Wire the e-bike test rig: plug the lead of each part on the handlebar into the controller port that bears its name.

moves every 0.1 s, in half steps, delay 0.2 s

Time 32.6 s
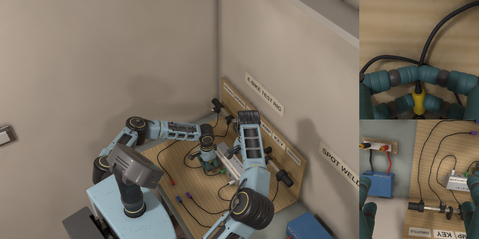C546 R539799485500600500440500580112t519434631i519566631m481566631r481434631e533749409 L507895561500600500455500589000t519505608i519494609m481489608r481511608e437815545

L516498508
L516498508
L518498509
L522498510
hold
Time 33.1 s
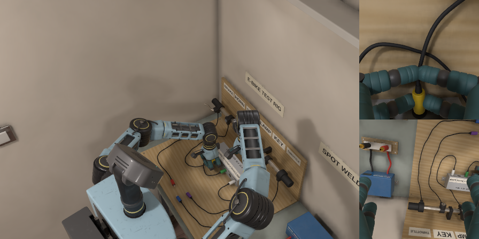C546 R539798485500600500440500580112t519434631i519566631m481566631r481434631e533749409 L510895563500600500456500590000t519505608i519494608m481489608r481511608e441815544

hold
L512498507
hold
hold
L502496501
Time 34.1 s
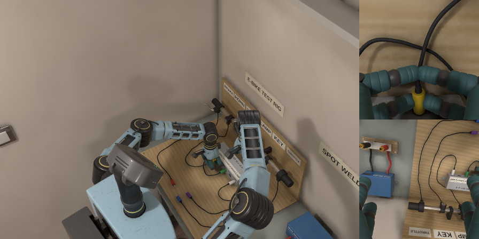C546 R540799485500600500440500580112t519434631i519566631m481566631r481434631e533749409 L511895563500600500456500590000t519505608i519494609m481489608r481511607e440815544

hold
L499496497i500521477m500521479
L501496498t500492490i500514484m500516485r500485486
Lt500505498i500499496m500503496r500497497
L499492497t500514501i500487500m500492501r500508501
L499486497t500515502i500484502m500491501r500509501
L497476497t500512502i500485502m500491501r500509501
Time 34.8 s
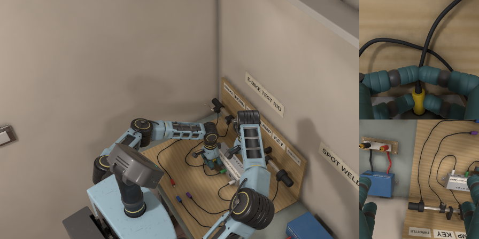C546 R539799485500600500440500580112t519434631i519566631m481566631r481434631e533749409 L511895563500600500456500590000t519508607i519493607m481487608r481512608e441815544

L493460491t500505501i500493501m500495501r500505501e490476509
L484444479500494500500t500501500i500498500m500499500r500501500
L471440456500470500500i500501500
L461450433500440500500t500499500
L457468420500418500500
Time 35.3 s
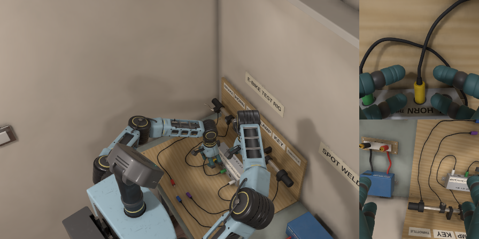C546 R539799485500600500440500580112t519434631i519566631m481566631r481434631e533749409 L509888562500600501455500589027t519521609i519478609m481479609r481521609e436811547

L457482420500410500500
L460492424497408501500
L465498428497406501500e469502504
L466502428498406499500e478500503
L468504429498406499500
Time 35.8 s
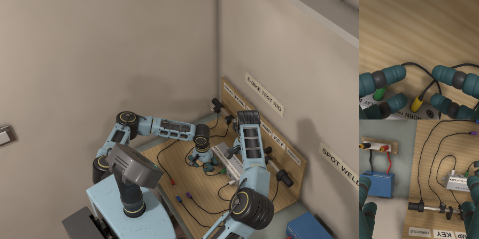C546 R539799485500600500440500580112t519434631i519566631m481566631r481434631e533749409 L501882546500600501413500548025t519520609i519479609m481479609r481521609e425809549

L467506426498408499500
L467510426498408499500
L465516421498408499500
L465522419498410499500
L467536422497428501500
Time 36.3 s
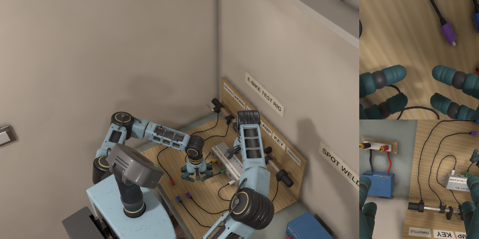C546 R539799485500600500440500580112t519434631i519566631m481566631r481434631e533749409 L494883531501600501402501482025t519520609i519479609m481479609r481521609e421811549

L473546433499450502500
L482538455499474502500
hold
L496506492
hold
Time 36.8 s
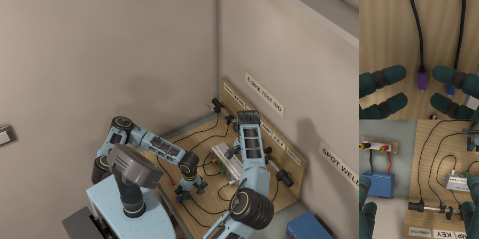C546 R539799485500600500440500580112t519434631i519566631m481566631r481434631e533749409 L488891518500600500418500443025t519520609i519479609m481479609r481521609e421816548

hold
L499512497
L501526498501502498500e507504498
L499534497
L498532499
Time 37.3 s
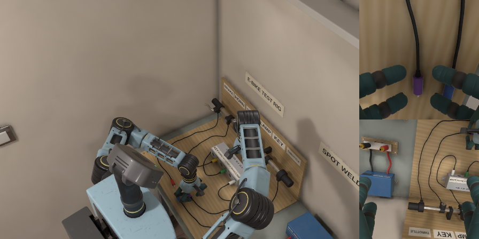C546 R539799485500600500440500580112t519434631i519566631m481566631r481434631e533749409 L488892517500600500418500442025t519520609i519479609m481479609r481521609e421817547

L499526497
L499518497500500500500
L501510498
hold
hold
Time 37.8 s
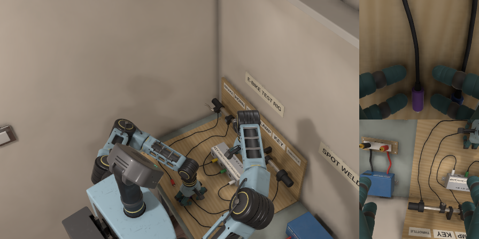C546 R539799485500600500440500580112t519434631i519566631m481566631r481434631e533749409 L488899517500600500418500443025t519520609i519479609m481479609r481521609e422818547

hold
Lt500495500i500505500m500505500r500495500
L499500497
Lt500495500i500505500m500505500r500495500
Lt500495500i500505500m500505500r500495500
Lt500495500i500505500m500505500r500495500
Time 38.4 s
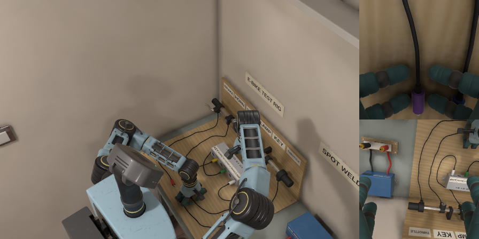C546 R539799485500600500440500580112t519434631i519566631m481566631r481434631e533749409 L488899517500600500418500443016t519516609i519484609m481484609r481516609e422818547

Lt500495500i500505500m500505500r500495500
Lt500495500i500505500m500499500r500501500
Lt500495500i500505500m500499500r500501500
Lt500495500i500505500
Lt500495500i500505500
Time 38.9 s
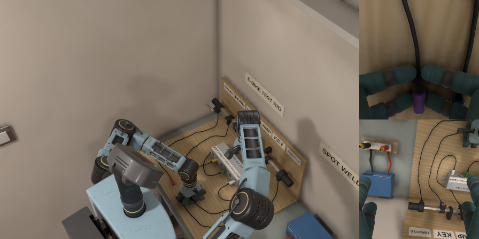C546 R539799485500600500440500580112t519434631i519566631m481566631r481434631e533749409 L488899517500600500418500443001t519508609i519491609m481486609r481514609e422818547

Lt500495500i500505500
Lt500497497i500505496m500505497r500495497
Lt500490491i500515487m500516489r500485489
Lt500485485i500522477m500522480r500478480
L501490504500504500500t500484484i500523474m500523477r500478478
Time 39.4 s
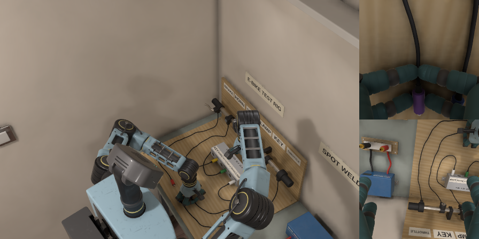C546 R539799485500600500440500580112t519434631i519566631m481566631r481434631e533749409 L488899517500600500418500443000t519505609i519492609m481487608r481512608e422818547

L502468513500510500500i500522476m500522478
L504450531501528498500r500479479
L507442551499552496500
L510450567498572493500
L512460572498584493500
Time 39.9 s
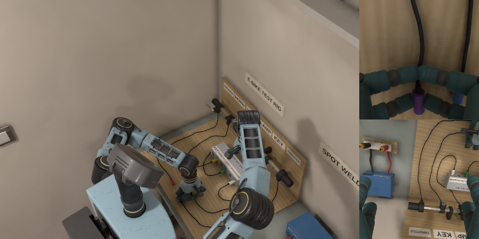C546 R539799485500600500440500580112t519434631i519566631m481566631r481434631e533749409 L488893522501600500411501455000t519505609i519494609m481488608r481511608e419815548

L513470571498588493500
L513476571500590494500
L513480569500590494500e499482504
L513486569500590494500e505482504
L515488569500590494500e514488503
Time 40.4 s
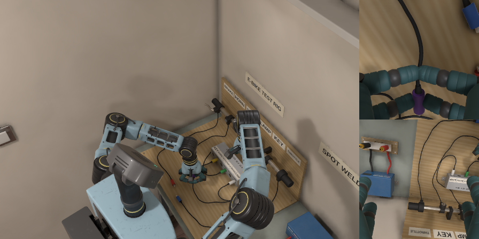C546 R539799485500600500440500580112t519434631i519566631m481566631r481434631e533749409 L491886538505600496402506517000t519505608i519494609m481488608r481511608e415810549

L516492572500590494500
L520496575498590493500
L523502583499590491500
L529514585501578492500
L534532587502554494500
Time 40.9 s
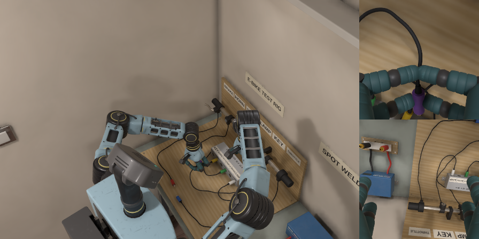C546 R539799485500600500440500580112t519434631i519566631m481566631r481434631e533749409 L496885554506599490434511574000t519505609i519494609m481488608r481511608e419809549

L534544572501530498500
L527550548503512499500
L517542523
L508526507
hold
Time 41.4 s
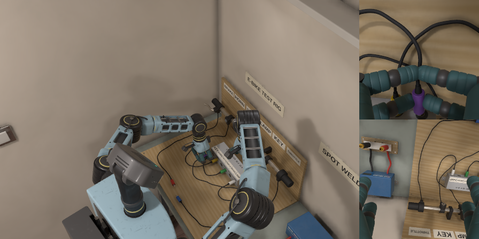C546 R539799485500600500440500580112t519434631i519566631m481566631r481434631e533749409 L502893568505599488455513588000t519505609i519494609m481488608r481511608e431814547

hold
hold
hold
L506500502500504500500
L511498506500506500500
L516498508500506500500
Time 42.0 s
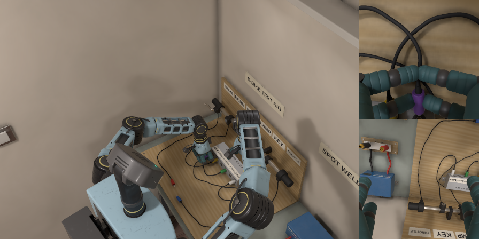C546 R539799485500600500440500580112t519434631i519566631m481566631r481434631e533749409 L503895568506599489455512588000t519505609i519494609m481488608r481511608e432815546

L517498506
L517498506
L517498506
L520498509
L522498510
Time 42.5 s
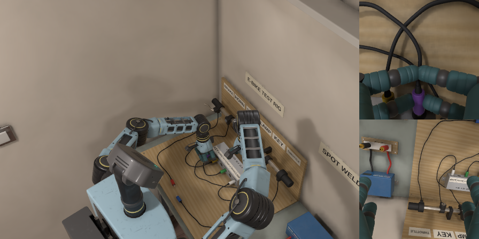C546 R539798485500600500440500580112t519434631i519566631m481566631r481434631e533749409 L505895570505599489457512590000t519505609i519494609m481488608r481511608e437816545

L520498509
L515498505
hold
L513498505500500500500
hold
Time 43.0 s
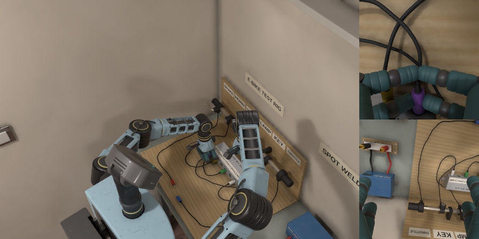C546 R538798485500600500440500580112t519434631i519566631m481566631r481434631e533749409 L507895571505599489457512590000t519505609i519494609m481488608r481511607e440816543

L511498504
L504498501
L495498496
L493498495
hold
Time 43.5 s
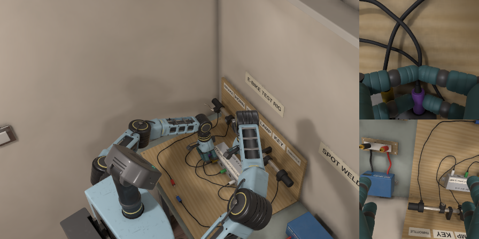C546 R538798485500600500440500580112t519434631i519566631m481566631r481434631e533749409 L507895571506599490458512590000t519505609i519494609m481488608r481511607e439816544

hold
hold
hold
hold
hold
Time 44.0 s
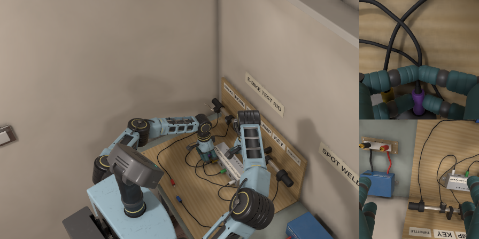C546 R539799485500600500440500580112t519434631i519566631m481566631r481434631e533749409 L507895571506599489457512590000t519505609i519494609m481488608r481511607e438816545

L499498497t500487487i500519479m500520481r500481482
Lt500498494i500508490m500510490r500491491
L499496497t500511500i500492499m500497499r500504500
L499492497t500515501i500485501m500491501r500509502
L498486499t500515502i500483502m500491501r500510502
L498478499t500508501i500489502m500493501e501486504
L491460495t500502500i500496500m500497500r500503500e488478510
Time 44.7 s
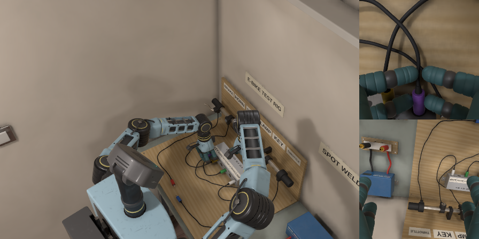C546 R539799485500600500440500580112t519434631i519566631m481566631r481434631e533749409 L507894571505599489457512590015t519516609i519485608m481483608r481516608e438816545

L481444487500506500500e469470516
L459440472503528499500i500501500m500501500e441468521
L438450459503556499500
L429466451505576498500
L427480450505586498500
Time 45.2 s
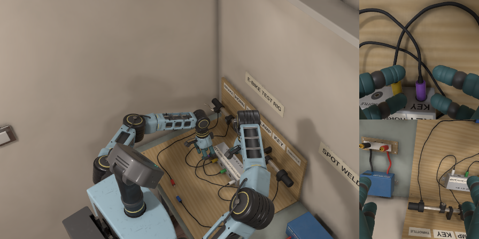C546 R539799485500600500440500580112t519434631i519566631m481566631r481434631e533749409 L502885569505599490465511593026t519521609i519479609m481479609r481521609e428809548

L432490452507588498500
L435496455506590500500
L437502456506590500500
L437504456504590499500
L437506456505588498500e444486495
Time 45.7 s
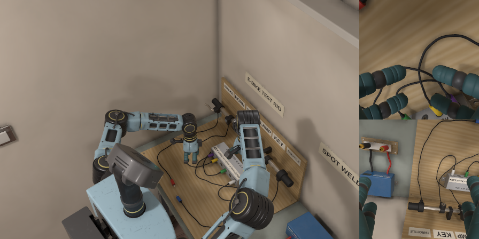C546 R539799485500600500440500580112t519434631i519566631m481566631r481434631e533749409 L488882559501600493527506596025t519521609i519479609m481480609r481521609e413807550

L435508455505588498500
L432514452507586498500
L431524449507584498500
L434538453504566499500
L446546461502544501500
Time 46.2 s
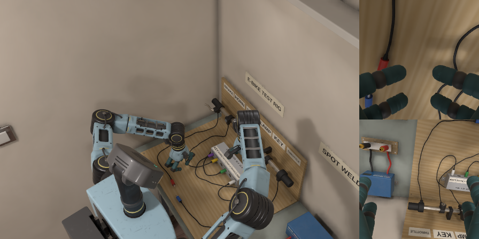C546 R539799485500600500440500580112t519434631i519566631m481566631r481434631e533749409 L474884550500600498580501560025t519521609i519479609m481480609r481521609e400805548

L465536474500522500500
L483518488500510500500
hold
L499500497
hold
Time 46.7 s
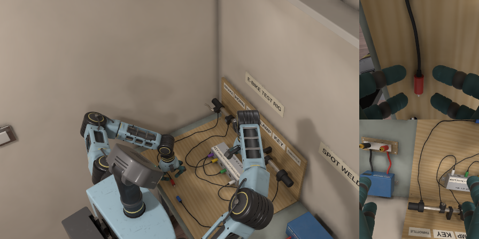C546 R539799485500600500440500580112t519434631i519566631m481566631r481434631e533749409 L465891545500600500593500536025t519521609i519479609m481480609r481521609e395805546

L501500496
L501512496500498500500
L499526496
L499534497
L499532497
L499524497502500501500
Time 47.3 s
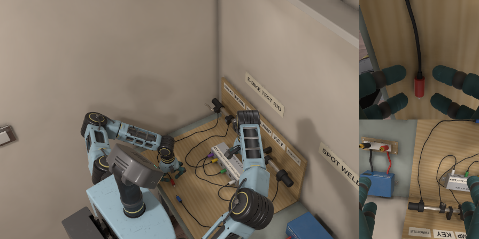C546 R539799485500600500440500580112t519434631i519566631m481566631r481434631e533749409 L465894544500600499593500537025t519521609i519479609m481480609r481521609e396806546

L499518497
L499510497
hold
hold
Lt500495500i500505500m500505500r500495500
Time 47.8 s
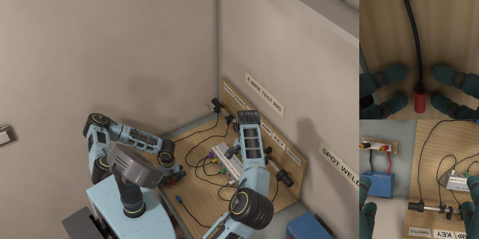C546 R539799485500600500440500580112t519434631i519566631m481566631r481434631e533749409 L465899544500600500593500537025t519521609i519479609m481480609r481521609e397808547

hold
L501500498t500495500i500505500
Lt500495500i500505500m500505500r500495500
Lt500495500i500505500m500505500r500495500
Lt500495500i500505500
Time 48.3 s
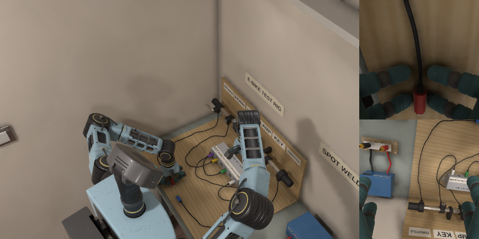C546 R539799485500600500440500580112t519434631i519566631m481566631r481434631e533749409 L465899544500600500593500537013t519514609i519485609m481485609r481516609e398808547

Lt500495500i500505500m500499500r500501500
L499500497t500495500i500505500m500499500r500501500
Lt500495500i500505500
Lt500495500i500505500
Lt500495500i500505500
